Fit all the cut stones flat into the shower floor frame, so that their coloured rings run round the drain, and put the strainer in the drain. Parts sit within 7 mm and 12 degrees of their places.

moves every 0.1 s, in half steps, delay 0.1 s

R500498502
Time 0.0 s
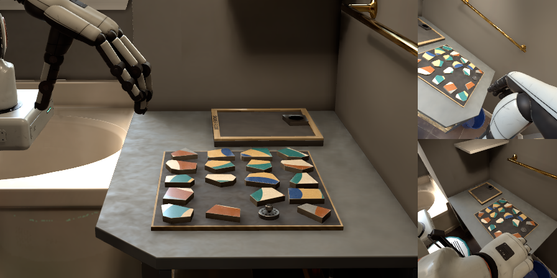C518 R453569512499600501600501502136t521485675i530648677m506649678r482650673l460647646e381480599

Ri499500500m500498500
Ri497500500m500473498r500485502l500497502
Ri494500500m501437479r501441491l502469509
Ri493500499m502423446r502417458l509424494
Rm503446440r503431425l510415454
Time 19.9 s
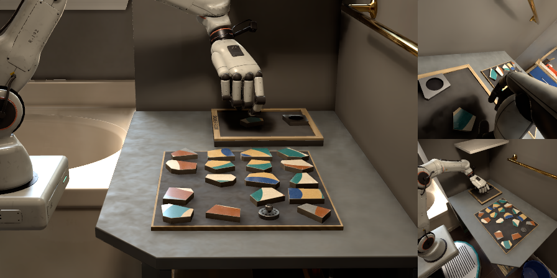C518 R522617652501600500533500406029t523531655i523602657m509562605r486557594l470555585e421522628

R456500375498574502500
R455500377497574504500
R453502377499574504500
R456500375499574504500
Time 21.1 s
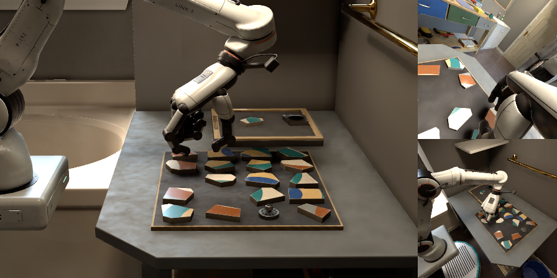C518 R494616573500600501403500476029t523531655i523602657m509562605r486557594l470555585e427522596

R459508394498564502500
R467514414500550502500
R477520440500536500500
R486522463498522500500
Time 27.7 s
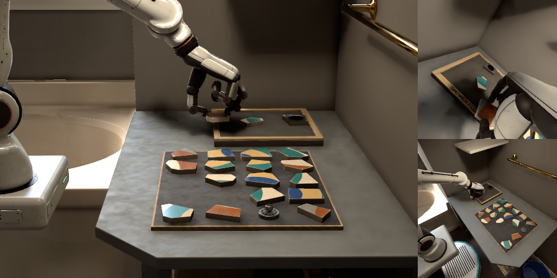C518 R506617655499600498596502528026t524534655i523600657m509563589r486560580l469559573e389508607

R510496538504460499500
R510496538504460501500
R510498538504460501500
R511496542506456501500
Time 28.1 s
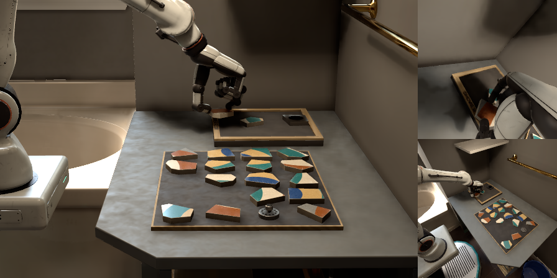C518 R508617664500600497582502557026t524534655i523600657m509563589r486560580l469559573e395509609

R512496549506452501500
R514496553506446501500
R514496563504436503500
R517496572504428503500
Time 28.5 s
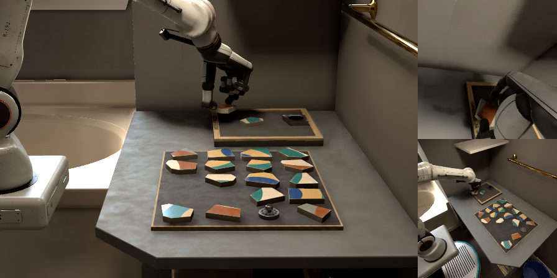C518 R510617676500600498552502586026t524534655i523600657m509563589r486560580l469559573e408513613

R515502567504432503500
R513508555506442503500
R508512538506460503500
R506514523504476501500
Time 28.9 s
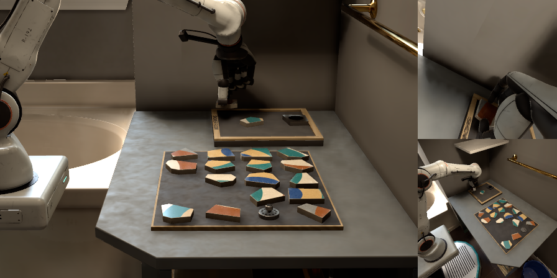C518 R513619689500600498511502599026t524534655i523600657m509563589r486560580l469559573e423521620

R503508509504490501500
hold
Rt500515495i503485494
hold
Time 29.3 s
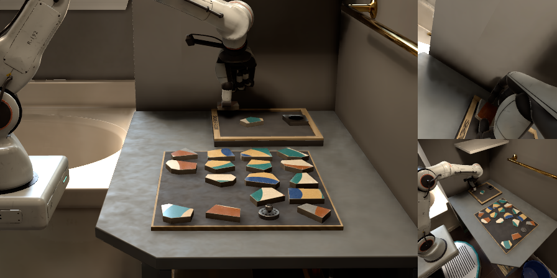C518 R513621690499600500506500600026t524534655i523600657m509563589r486560580l469559573e426523621

hold
hold
hold
R499496496
hold
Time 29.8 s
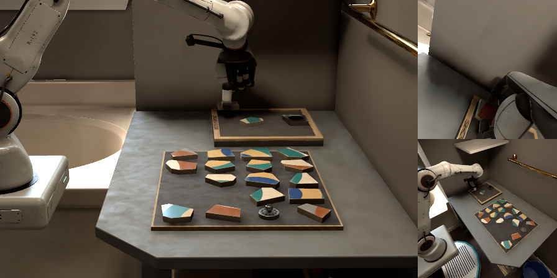C518 R514621690499600500506500600026t523535655i524600657m509563589r486560580l469559573e426523621

hold
hold
R498504500
R500510500
R500512498
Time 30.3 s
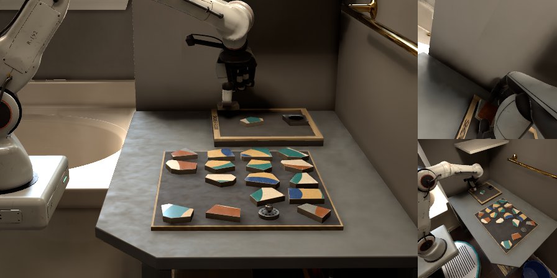C518 R514621690499600500506500600026t523535655i524600657m509563589r486560580l469559573e426523621

R498510498
R496510497
R498508500
R498506500
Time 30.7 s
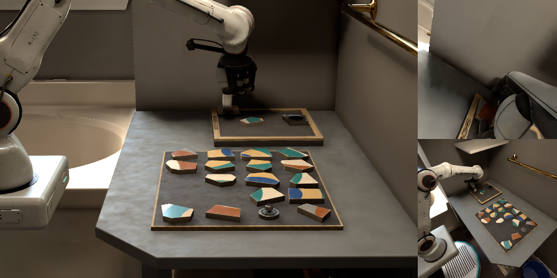C518 R514624690499600500506500600026t523535655i524600657m509563589r486560580l469559573e427524621

R498504500
hold
hold
hold
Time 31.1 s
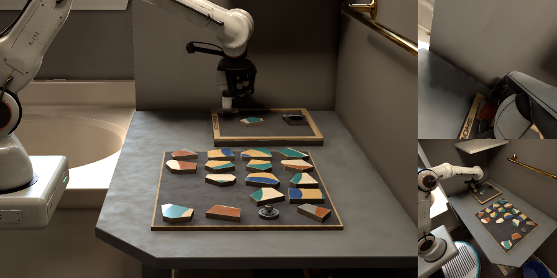C518 R514626690499600500506500600026t523535655i524600657m509563589r486560580l469559573e427524621

R498498498t501508498i501492497
Rt500501500i500499500
Rt500499500i500501500
Rt500498500i500502500
hold
Rm500499506r500499502l501498503
Rt500499499i499500499m500498510r500497509l501497505
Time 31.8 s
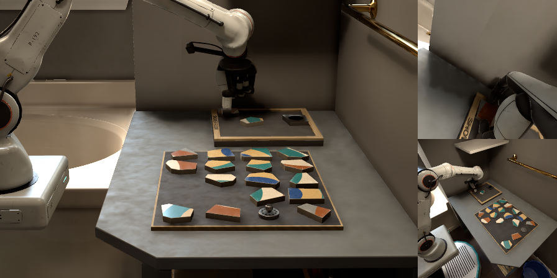C518 R514626690499600500506500600028t523533656i524602657m509563590r486560580l469559573e427524621

Ri499499499m500498511l501497508
Rm500500508r500499504l500499505
Rm500501506r500500503
Rr500500503l500500503
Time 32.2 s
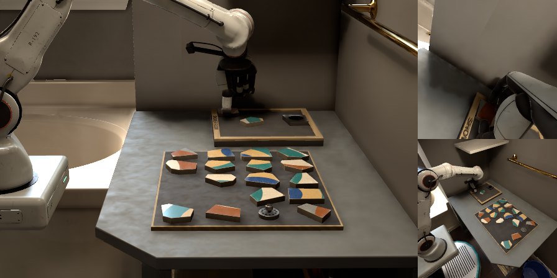C518 R514626690499600500506500600028t523532655i523601656m509561602r486558588l469556580e427524621

R498488500t501506500i501495500m500500502r500500505l501499504
R496472499
R496460489i501495500
R497460471t500503499i500498499m500500499
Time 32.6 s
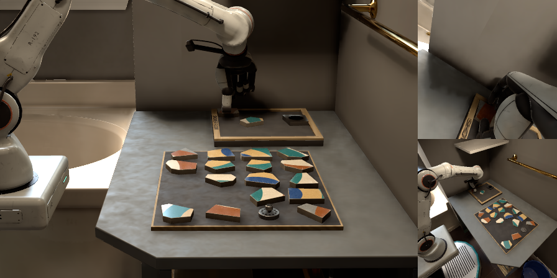C518 R513622690499600500506500600021t524537655i524596656m509562605r486557593l470555584e426522621

R499470443500502500500t500499500i500499500m500500501
R496484414500504502500t500500499i500497499m499500500
R496496388500506502500t500504498i501493498m500500496r500500497l500501497
R494500373498506502500t500501500i500499500m500501500r500499500l500501500
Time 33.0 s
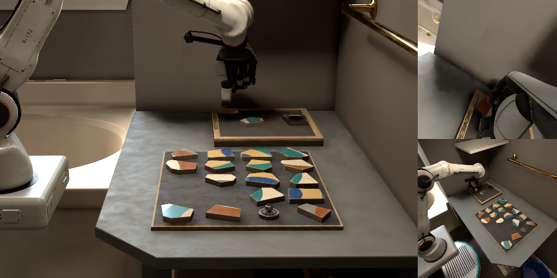C518 R513617676499600500508500600018t524538654i524594656m509562605r486558593l470555584e421519614

R496498366498508502500i499502501m500500502r500500501l500500501
R494498363498508502500m500500503r500500502
R494500363498506502500t500499501
R494500363498506502500i500501500
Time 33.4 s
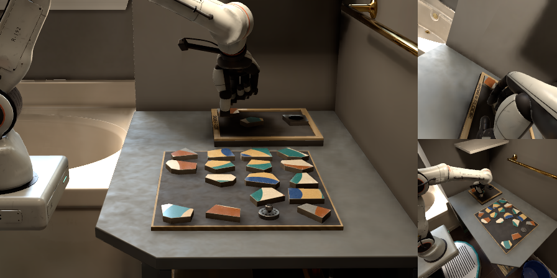C518 R512617648500600501514499599018t524539654i524594656m509562605r486557593l469555585e416516605

R494498363498506502500
R494500363498506502500
R494502361496506501500
R496500364495506503500
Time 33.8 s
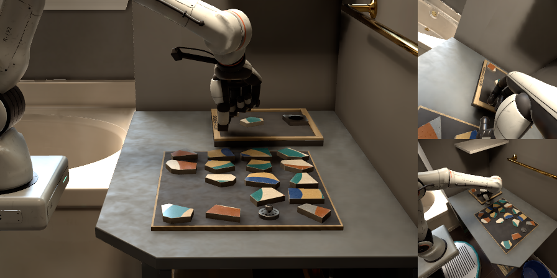C518 R511617619500600502519498598019t524538655i524595656m509562605r486557593l469555585e415515597

R496500364497506504500
R496502366498506502500
R494500361498508502500
R494500363498508502500
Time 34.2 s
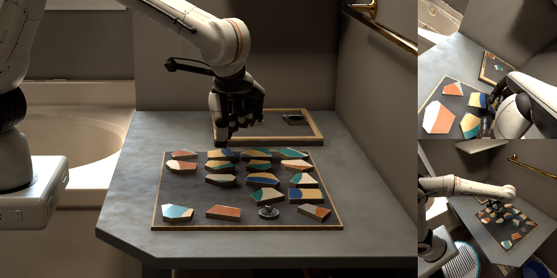C518 R511617589500600502524498597019t524539655i524595656m509562605r486557593l469555585e417517588

R496500364496506501500
R496500364496506501500
R496500364498506502500
R494502363498506502500
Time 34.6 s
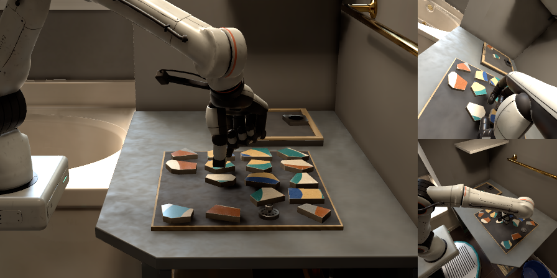C518 R510617560500600501529499596019t524539655i524595656m509562605r486557593l469555585e422523576

R496506376496506501500
R495510392496506501500
R497518418498504502500
R497524445498504502500
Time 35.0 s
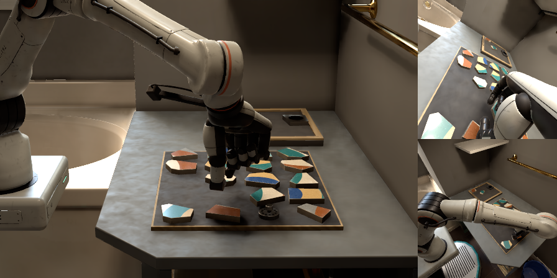C518 R509618535500600501533499594019t524539655i524595656m509562605r486557593l469555585e426531564

R498522473
R498510489
hold
R498498502
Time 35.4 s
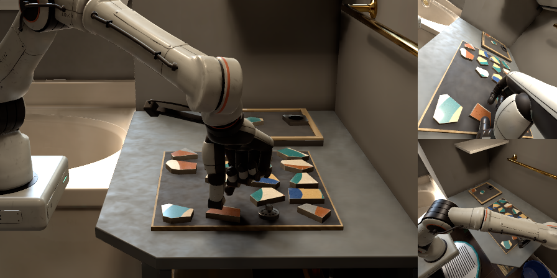C518 R509622529499600501534500594019t524539655i524595656m509562605r486557593l469555585e427534562

hold
R500504502
R502514502
R502522502
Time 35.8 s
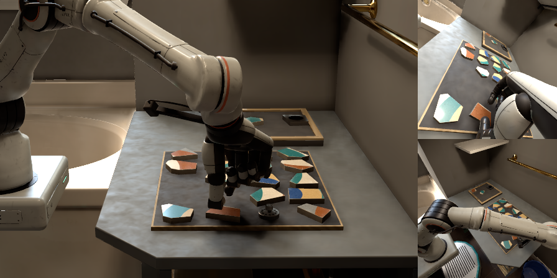C518 R509623529499600500534500594019t524539655i524595656m509562605r486557593l469555585e427534562

R500524502498500498500
R498518502
R498508502
R498502502
